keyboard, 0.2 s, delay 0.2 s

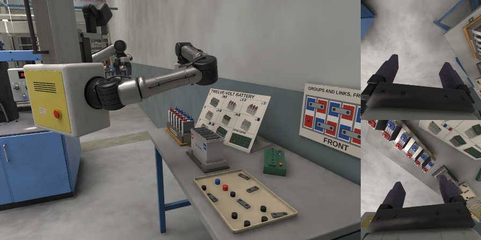R 19 149 1267, 0 100 0, 95 0 -31, 78. L -381 110 1562, 0 100 0, 84 0 -54, 94. Base. Camera 477, -1 27 96, 100 3 0

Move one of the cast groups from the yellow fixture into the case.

R> d3 f47 s19 q12 x17
